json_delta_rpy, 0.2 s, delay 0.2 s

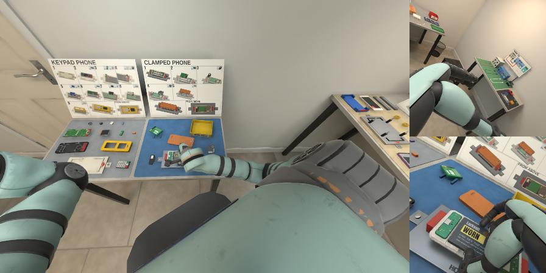R 380 -94 884, 18 33 -93, 88 -48 0, 25, tips 13 14 91, 13 66 92, 5 37 53. L 354 490 1366, 74 66 -17, 68 -70 21, 81, tips 13 10 103, 18 -89 104, 3 -89 105. Base. Head -31 53. Camera 76 -39 1459, 48 -31 -82, -51 -86 2

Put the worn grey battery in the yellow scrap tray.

{"right": {"position": {"x": -0.1, "y": 0.1, "z": 0.6}, "grip": 0.13}, "left": {"position": {"x": 0.0, "y": 0.3, "z": -0.1}}}
